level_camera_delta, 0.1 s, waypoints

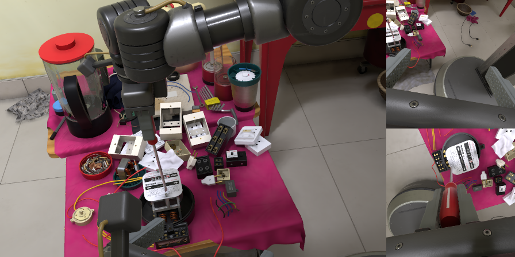R -125 514 593, 0 100 0, -6 0 100, 20. L -19 379 250, 39 49 78, 91 -5 -42, 110. Camera 808, -6 66 75, 100 9 0

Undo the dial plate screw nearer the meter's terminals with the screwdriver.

R500502501500501500480 L500501500
